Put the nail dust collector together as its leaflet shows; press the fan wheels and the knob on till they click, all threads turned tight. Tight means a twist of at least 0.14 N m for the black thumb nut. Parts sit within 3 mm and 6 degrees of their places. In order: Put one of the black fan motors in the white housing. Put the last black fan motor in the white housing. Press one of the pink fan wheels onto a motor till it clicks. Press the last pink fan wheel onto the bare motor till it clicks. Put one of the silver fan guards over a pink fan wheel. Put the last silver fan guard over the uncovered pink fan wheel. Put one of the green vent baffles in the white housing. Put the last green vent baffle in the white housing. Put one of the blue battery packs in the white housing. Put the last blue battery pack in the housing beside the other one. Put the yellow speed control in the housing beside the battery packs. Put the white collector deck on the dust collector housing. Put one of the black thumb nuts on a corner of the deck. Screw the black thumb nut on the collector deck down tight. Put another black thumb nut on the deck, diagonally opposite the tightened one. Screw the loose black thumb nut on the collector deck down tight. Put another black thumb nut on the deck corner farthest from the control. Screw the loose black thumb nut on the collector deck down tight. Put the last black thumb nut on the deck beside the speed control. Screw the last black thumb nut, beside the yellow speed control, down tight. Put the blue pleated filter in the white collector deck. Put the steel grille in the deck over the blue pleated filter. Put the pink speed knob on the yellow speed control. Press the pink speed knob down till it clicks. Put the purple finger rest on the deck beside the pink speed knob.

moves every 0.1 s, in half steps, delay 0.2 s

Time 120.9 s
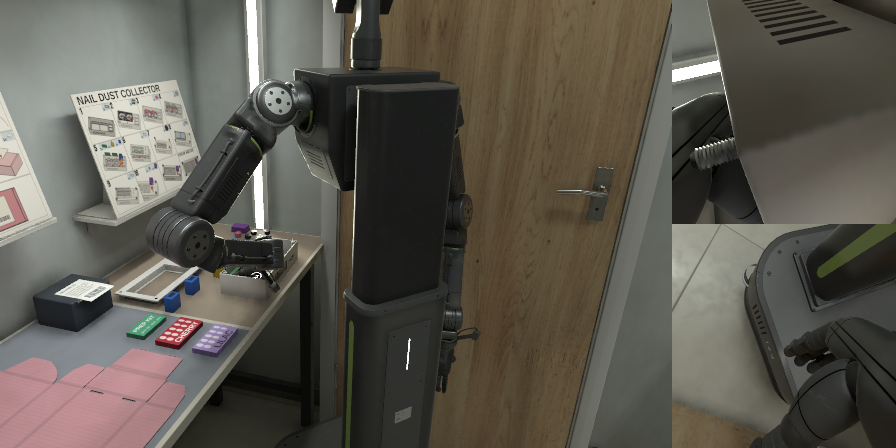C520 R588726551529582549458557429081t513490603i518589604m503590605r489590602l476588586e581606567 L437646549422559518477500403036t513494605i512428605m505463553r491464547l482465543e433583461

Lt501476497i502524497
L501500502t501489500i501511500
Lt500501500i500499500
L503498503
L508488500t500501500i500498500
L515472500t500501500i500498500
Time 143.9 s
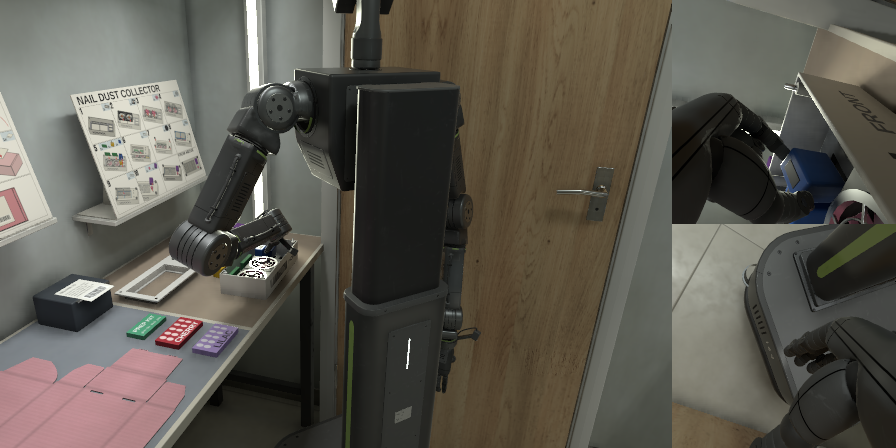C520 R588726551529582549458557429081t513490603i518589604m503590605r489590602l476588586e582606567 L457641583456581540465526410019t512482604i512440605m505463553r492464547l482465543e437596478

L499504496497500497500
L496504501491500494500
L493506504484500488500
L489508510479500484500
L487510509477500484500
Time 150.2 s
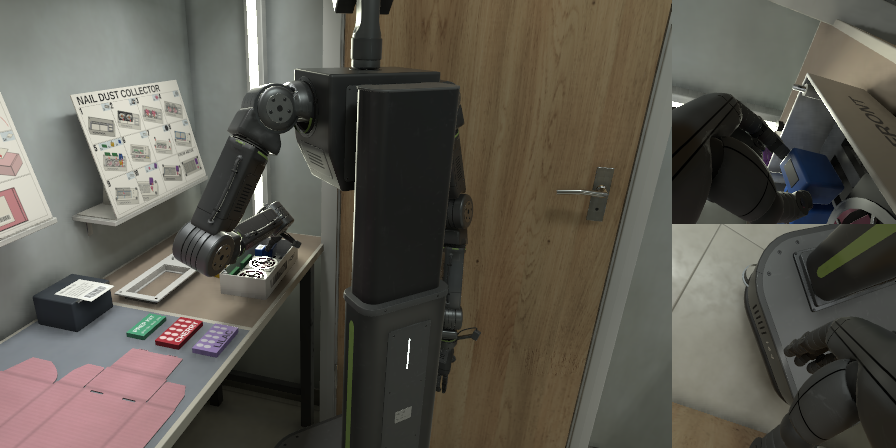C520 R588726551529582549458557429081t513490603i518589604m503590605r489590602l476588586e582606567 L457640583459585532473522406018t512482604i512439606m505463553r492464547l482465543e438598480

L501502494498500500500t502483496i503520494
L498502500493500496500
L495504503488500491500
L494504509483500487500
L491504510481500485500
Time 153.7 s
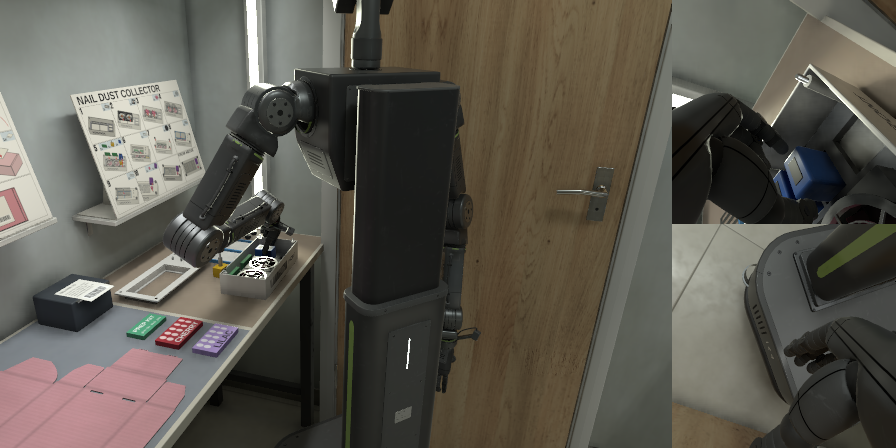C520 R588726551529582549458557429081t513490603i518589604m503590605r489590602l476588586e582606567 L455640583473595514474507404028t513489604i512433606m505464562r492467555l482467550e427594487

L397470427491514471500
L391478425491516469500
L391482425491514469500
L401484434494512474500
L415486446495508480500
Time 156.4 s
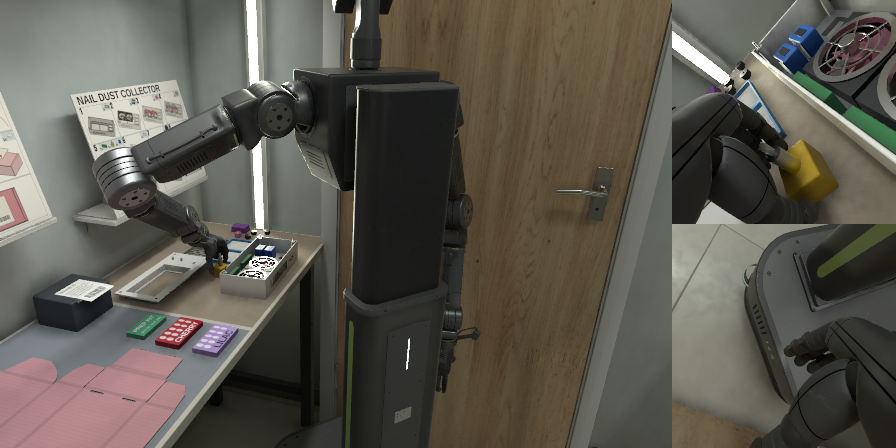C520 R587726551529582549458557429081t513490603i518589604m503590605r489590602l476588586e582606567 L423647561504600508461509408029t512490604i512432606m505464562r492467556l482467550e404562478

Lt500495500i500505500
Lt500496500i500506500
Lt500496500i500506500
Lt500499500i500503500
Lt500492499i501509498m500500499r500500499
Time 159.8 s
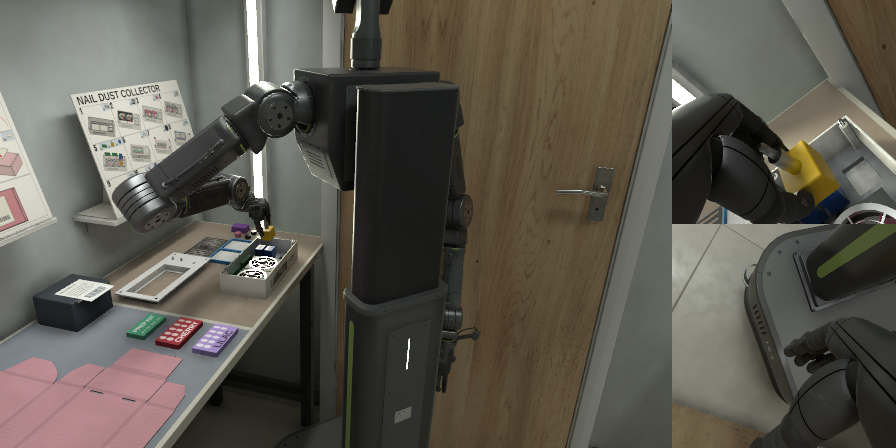C520 R588726551529582549458557429081t513490603i518589604m503590605r489590602l476588586e582606567 L457627579518597515475519405019t513483604i512440605m505463553r491465547l482465543e413580484

L523568508503496497500
L510556502
L504534499
hold
hold
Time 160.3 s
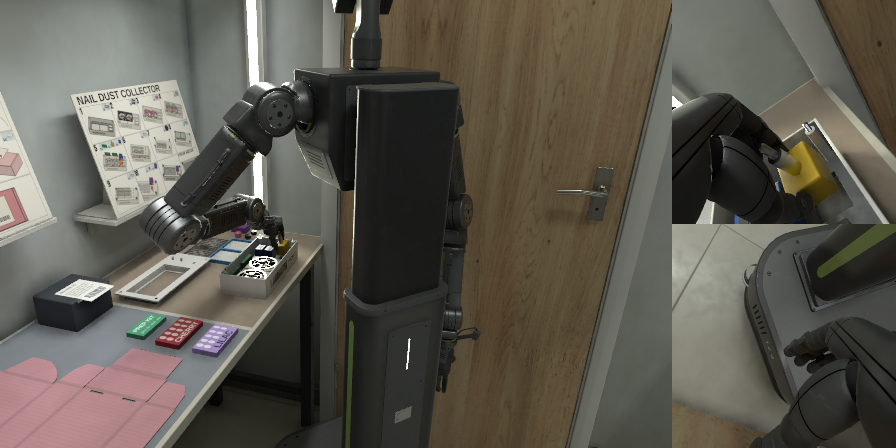C520 R588726551529582549458557429081t513490603i518589604m503590605r489590602l476588586e582606567 L463640582520596517478521405019t512483604i512440605m505463553r491464547l482464543e421588486

hold
L500500500
hold
L500502500
L500506498499498498500
L500510498499496498500
L500512498497496495500
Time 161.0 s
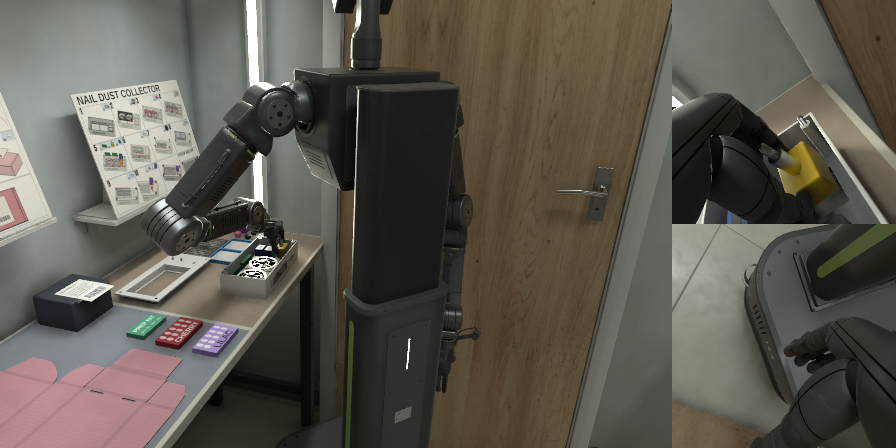C520 R588726551529582549458557429081t513490603i518589604m503590605r489590602l476588586e582606567 L463641582520596517478521405019t512483604i512440605m505463553r491464547l482464543e421589486

L500512500
L500512500
L496508499
L494504499
L495500497
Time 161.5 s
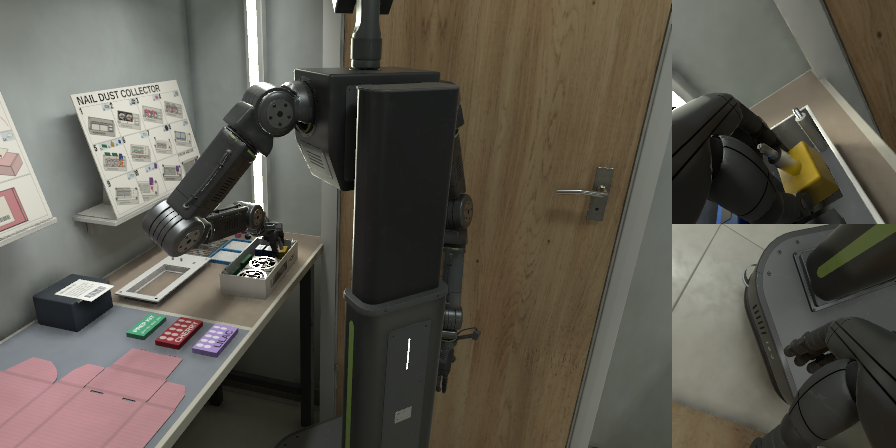C520 R588726551529582549458557429081t513490603i518589604m503590605r489590602l476588586e582606567 L463644582522596516480520404019t512483604i512440605m505463553r491464547l482464543e422589486

L497500495500500502500
L501502496498500508500
L506504500495500513500
L508506502491500518500
L509506504489500520500t502481495
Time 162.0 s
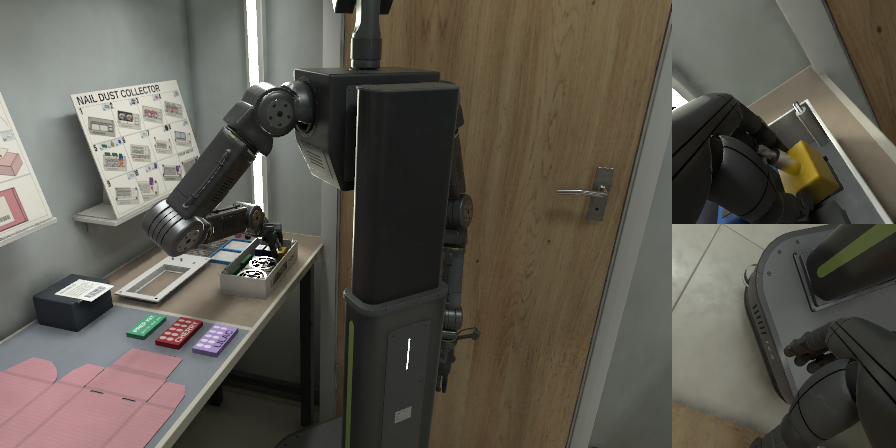C520 R588726551529582549458557429081t513490603i518589604m503590605r489590602l476588586e582606567 L463644582520597515480519404019t512483604i512440605m505463553r491464547l482464543e422589485

L509506504489500520500
L509506504490500516500
L508506502493500513500
L506504501496500509500
L504502501497500505500
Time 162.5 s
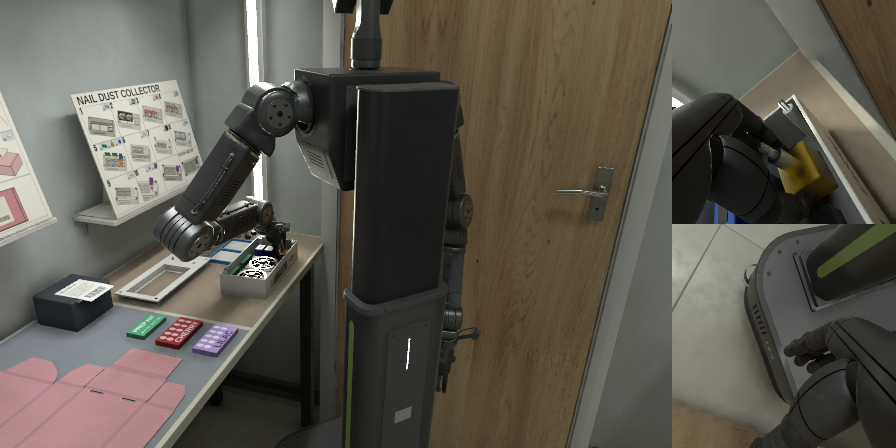C520 R588726551529582549458557429081t513490603i518589604m503590605r489590602l476588586e582606567 L464646582507599508478509403019t512483604i512440605m505463553r491464547l482464543e426594489

L502500500
hold
hold
Lt502486497i503514497
Lt501495499i501505499
Lt500501500i500499500
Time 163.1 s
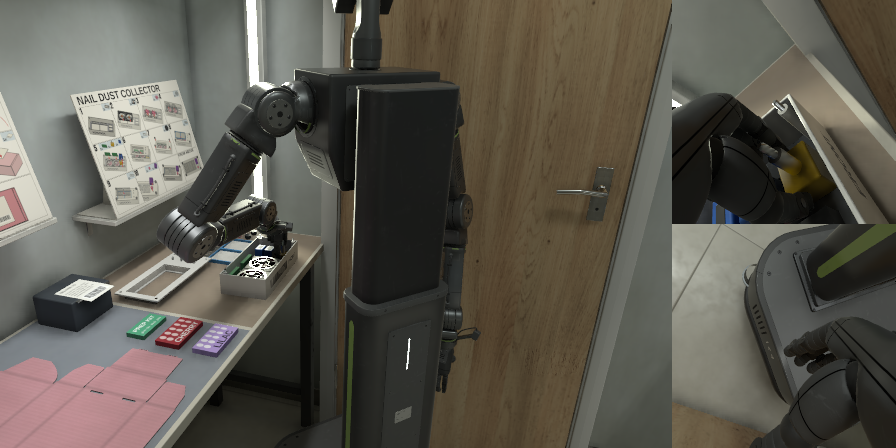C520 R588726551529582549458557429081t513490603i518589604m503590605r489590602l476588586e582606567 L464646583505600506478507403019t512483604i512440605m505463553r491464547l482464543e427594490

Lt500501500i499499500
Lt500502500i500498500
Lt500502500i500498500
Lt500504500i500495500m500500501r500501501l500501501
Lt500503500i500497500m500501505r500501504l500500502
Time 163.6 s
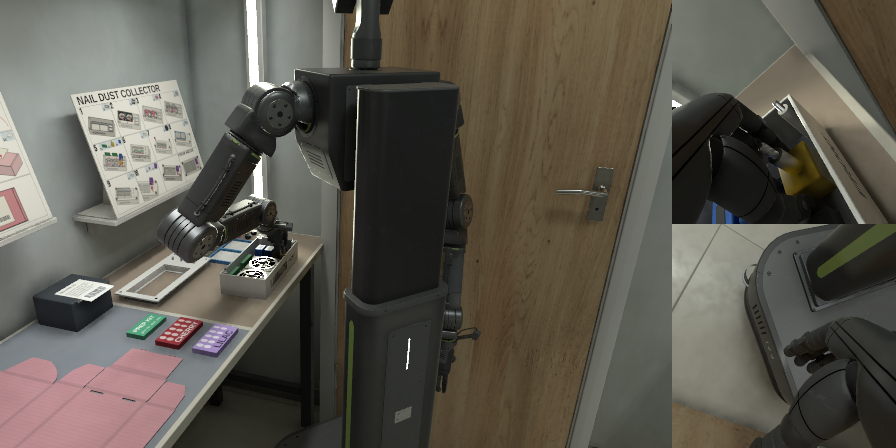C520 R588726551529582549458557429081t513490603i518589604m503590605r489590602l476588586e582606567 L464646583505600506478507403023t512486604i512437605m505463553r491464547l482464543e427594490

Lm500500505r500501503l500501503
Lt501501500m500500505r500501506l501502505
L500496498t501501500m500500505
L500482498l500501502
L500462498r500500502l500500501e485490502
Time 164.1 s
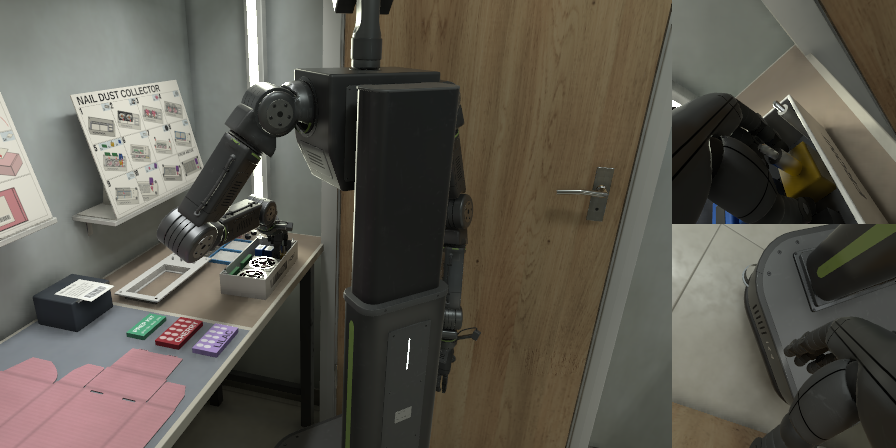C520 R588726551529582549458557429081t513490603i518589604m503590605r489590602l476588586e582606567 L464646583505600506478507403026t512487604i512434605m505463560r492466554l482467548e427594490

L500438500l500500501e478486505
L500422500e476484506
L500422500e479486509
L500432498
L500456498
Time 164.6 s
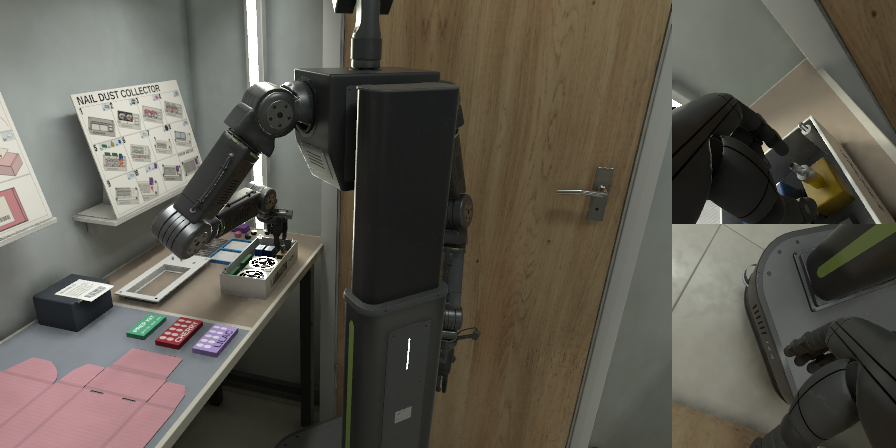C520 R588726551529582549458557429081t513490603i518589604m503590605r489590602l476588586e582606567 L464634583505600506478507403026t513488604i512434605m505463562r492466555l482467549e424592490

hold
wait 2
L500498500
hold
Li501499500m500500501
Lt500505501i502493501m499499510
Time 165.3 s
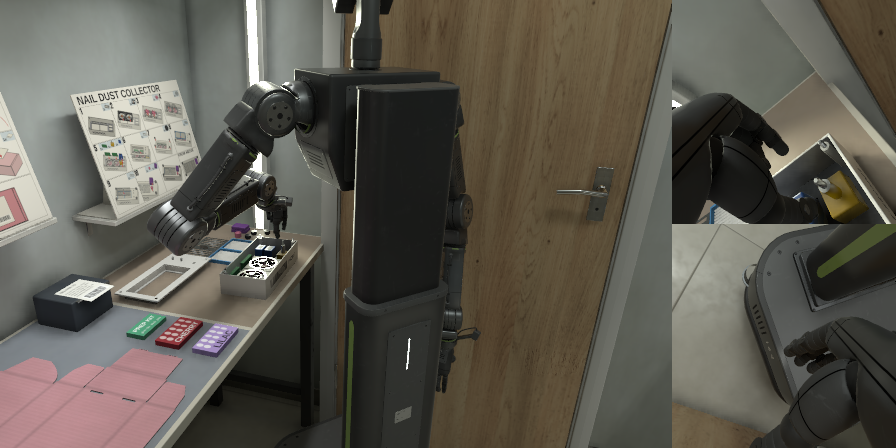C520 R588726551529582549458557429081t513490603i518589604m503590605r489590602l476588586e582606567 L464629583505600506478507403026t513488604i512434605m505463562r492466555l482467550e422591491

Lt500513501i504486501m499489529
Lt500519500i505480499m499463540
Lt500517498i505485498m501451532
Lt500511498i504491498m501462515
Lm501477502
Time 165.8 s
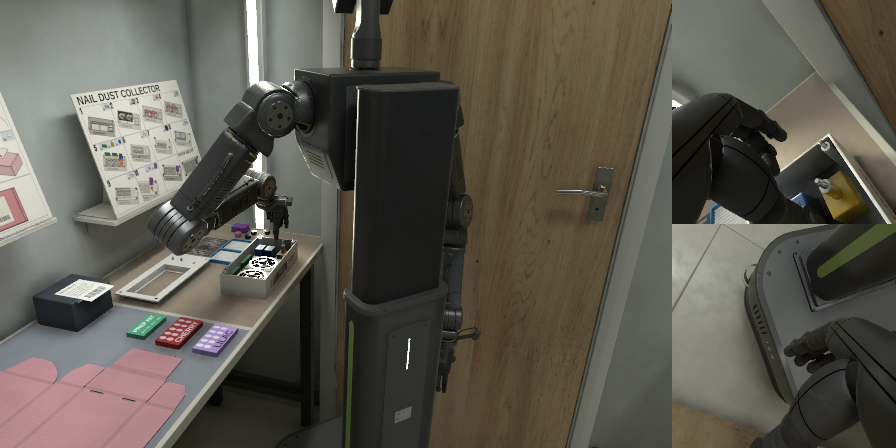C520 R588726551529582549458557429081t513490603i518589604m503590605r489590602l476588586e582606567 L464629583505600506478507403069t513506605i518414605m504433604r492466555l482467550e422591491

Lm500491499
hold
L488502497500500502500
L468504494499500504500
L441508489500500506500
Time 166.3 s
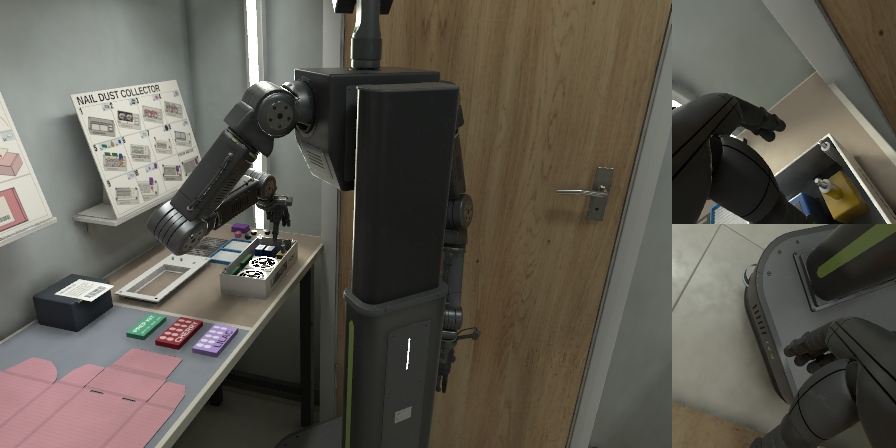C520 R588726551529582549458557429081t513490603i518589604m503590605r489590602l476588586e582606567 L464629583505600506478507403080t513511603i520411604m505411605r492466555l482467550e422591491

L413514486500502508500
L391518481500502510500
L377520480499502512500
L369518479499502512500
L367520479499502512500
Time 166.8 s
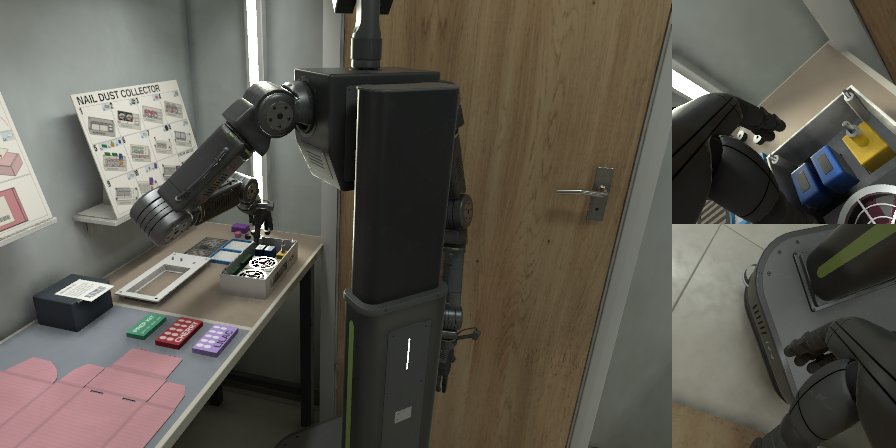C520 R588726551529582549458557429081t513490603i518589604m503590605r489590602l476588586e582606567 L446632580499600506476505403080t513511603i520411604m505410605r492466555l482467550e413581486

L365520479499502514500
L365520479499502514500
L367520479500502515500
L371518478501502513500
L383516481499502512500
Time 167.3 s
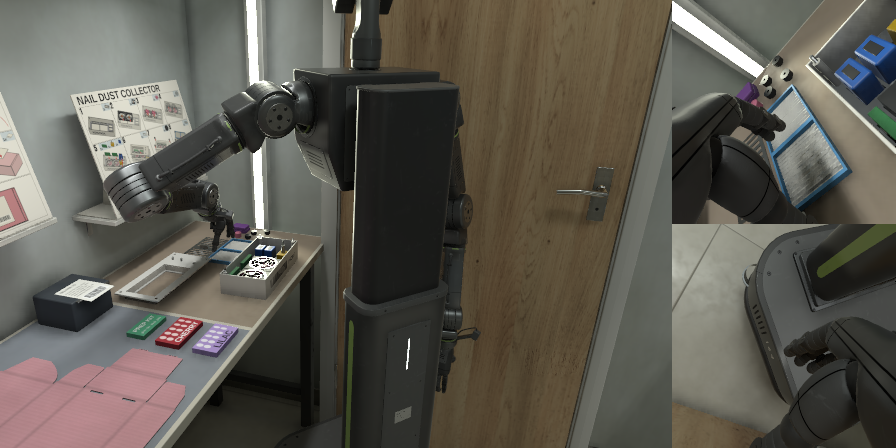C520 R587726551529582549458557429081t513490603i518589604m503590605r489590602l476588586e582606567 L418637575490599505474502403080t513511603i520411604m505410605r492466555l482467550e405568482

L401514483500502510500
L429508488500500508500
hold
L486500497
hold
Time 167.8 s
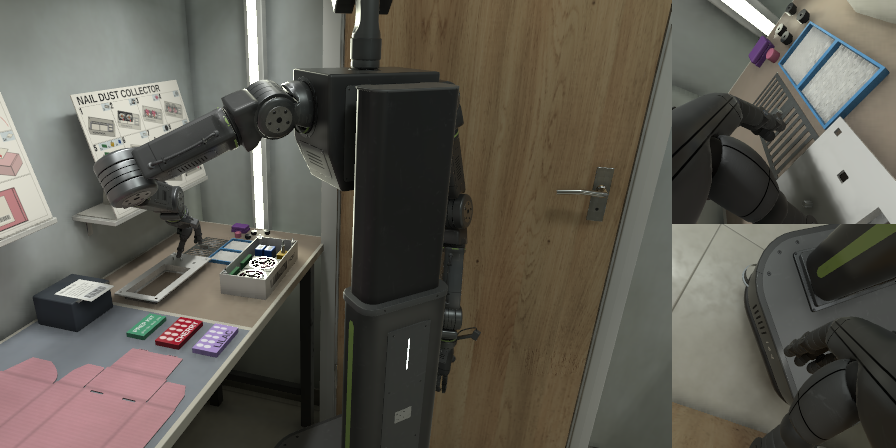C520 R587726551529582549458557429081t513490603i518589604m503590605r489590602l476588586e582606567 L399639572484599505473500404080t513511603i520411604m505410605r492466555l482467550e403562482

hold
hold
L500516500
L498530501
L495542503
L493544502
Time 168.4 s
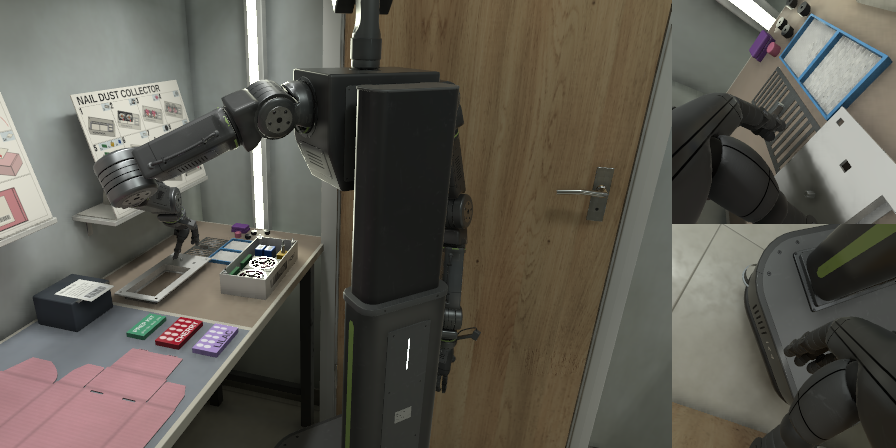C520 R587726551529582549458557429081t513490603i518589604m503590605r489590602l476588586e582606567 L398641572483598505473500404080t513511603i520411604m505410605r492466555l482467550e403564483

L494538500
L496530501
hold
L500508500
hold
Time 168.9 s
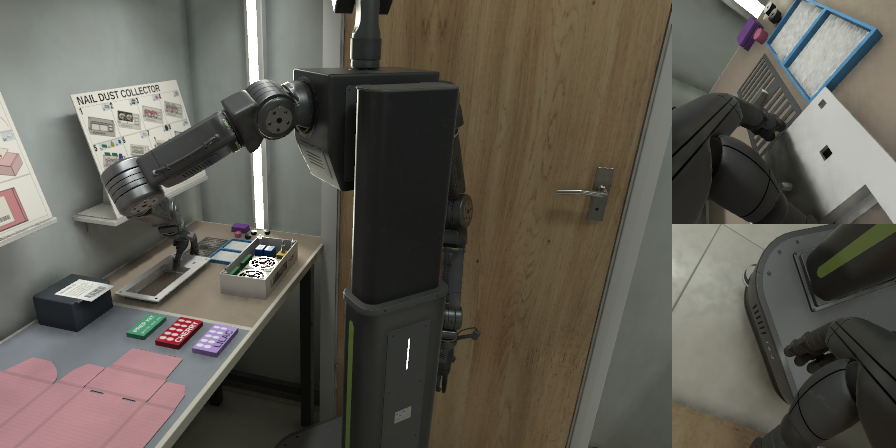C520 R587726551529582549458557429081t513490603i518589604m503590605r489590602l476588586e582606567 L397649573484599505473500404080t513511603i520411604m505410605r492466555l482467550e405568486

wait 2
Lt500493501i500503501m500503500
L502498499t500491501i500505501m500505500
Lt500492501
Lt500494500i500505500m500505500
Lt500500501i500499500m500505500
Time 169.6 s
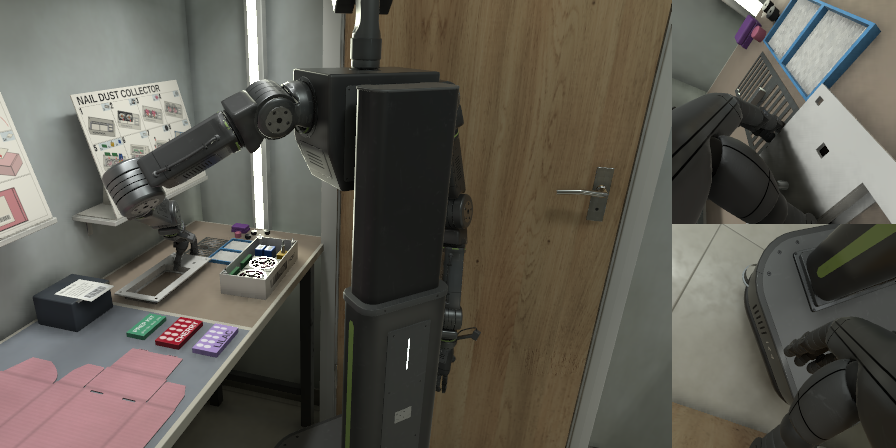C520 R587726551529582549458557429081t513490603i518589604m503590605r489590602l476588586e582606567 L397649573483598505473500404077t513504604i520415605m505414605r492466555l482467550e405568486

Lt500498500i500501500m501500500
Lt500489501i500505501m500503500r500500499
Lt500479501i500510502m500507501r500500497l500500498
Lt501475500i499512502m500511500l501500498
Lm500512500
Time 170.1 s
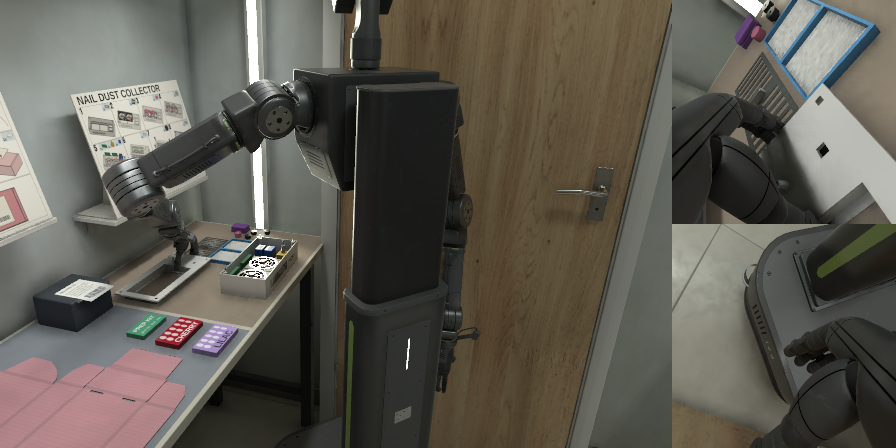C520 R587726551529582549458557429081t513490603i518589604m503590605r489590602l476588586e582606567 L397649573483598505473500404073t513502604i520416605m505416605r492466555l482467549e405568486

Lr500500498l501499498
Lr500500498
Lr500500498l500500498
hold
Lr500500498l500500498
L506488501
L514468501
L533448506i500512502r500499498l500499499
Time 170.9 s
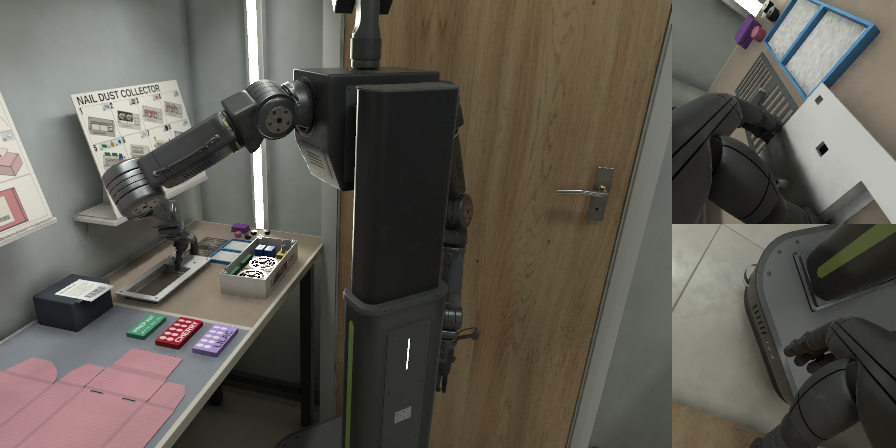C520 R587726551529582549458557429081t513490603i518589604m503590605r489590602l476588586e582606567 L397649573483598505473500404072t513501605i520416605m505416605r492466549l482466544e405568486

L563436512500498500500
L593434517
L612438522500496500500
L624444525
L629450526500496500500
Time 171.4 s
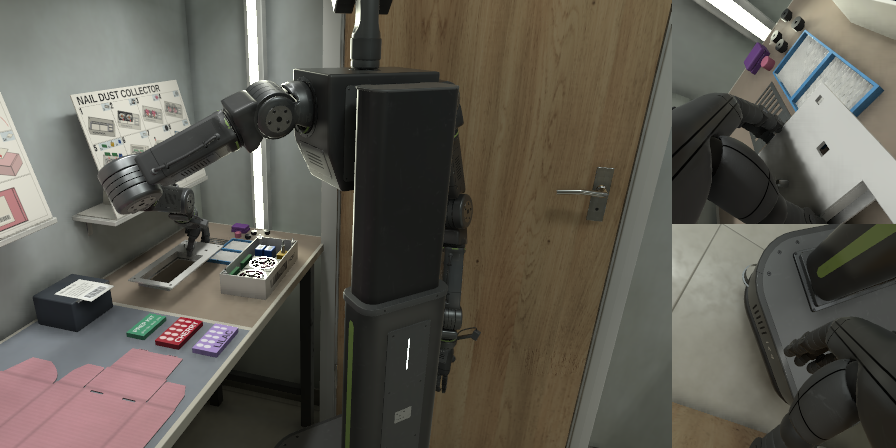C520 R587726551529582549458557429081t513490603i518589604m503590605r489590602l476588586e582606567 L410638575483598505474500403072t513501605i520416605m505416605r492465548l482465543e405567483

L630452524
L628454526500496500500
L618462523
L606476520500496500500
L585494515
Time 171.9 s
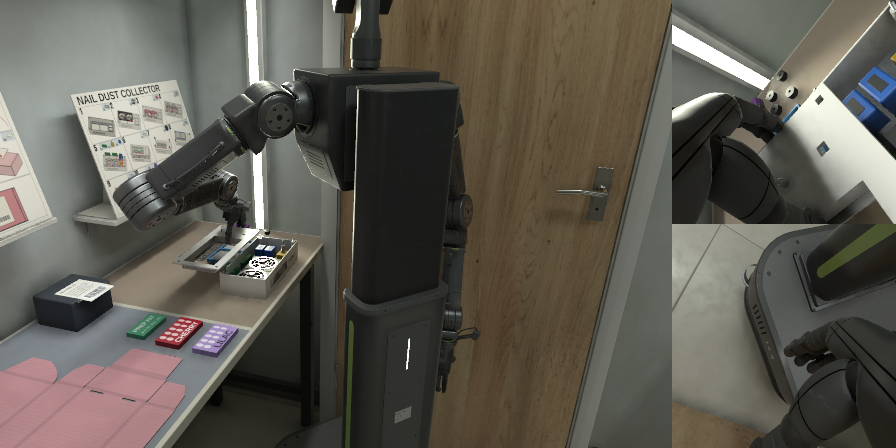C520 R588726551529582549458557429081t513490603i518589604m503590605r489590602l476588586e582606567 L436628581483598504477500403072t513501605i520416605m505416605r492465548l482465543e411578487

L561512511
L535518507
L518514502
hold
L502502499498500500500
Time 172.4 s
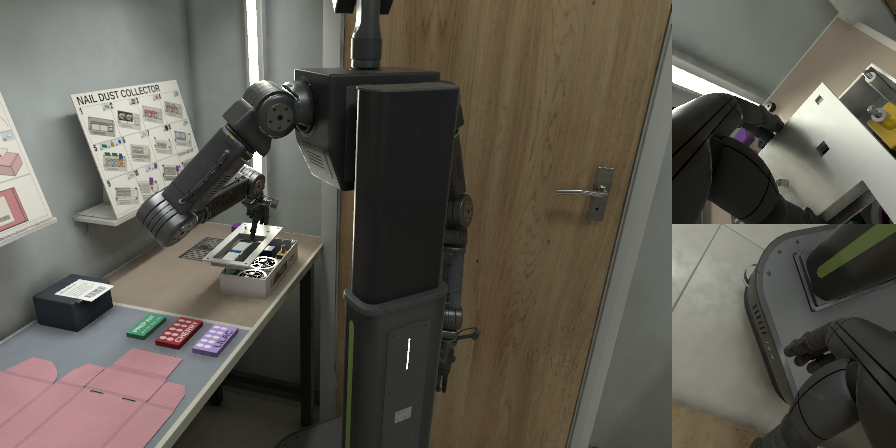C520 R588726551529582549458557429081t513490603i518589604m503590605r489590602l476588586e582606567 L448629584483598504478500402072t513501605i520416605m505416605r492465548l482465543e417587492

hold
hold
L518500502
L536500505498500500500
L549506508496500501500
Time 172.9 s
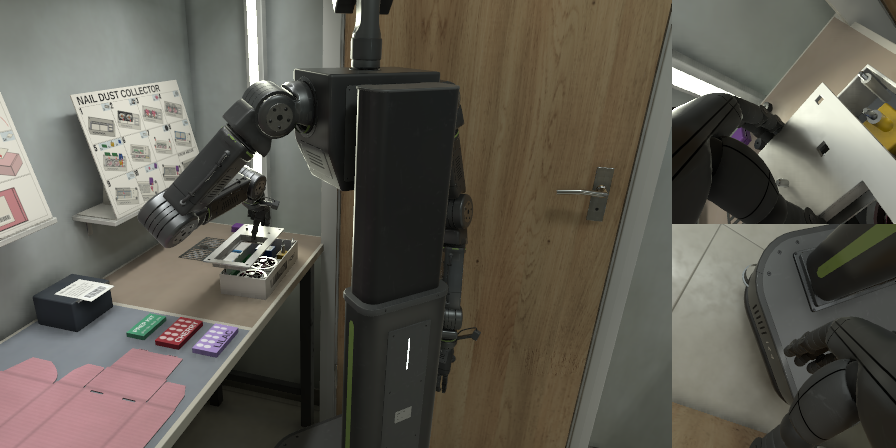C520 R588726551529582549458557429081t513490603i518589604m503590605r489590602l476588586e582606567 L449630584483599504478500402072t513501605i520416605m505416605r492465548l482465543e418587492

L553510509
L540518506496502501500
L524522502
L510518500
hold
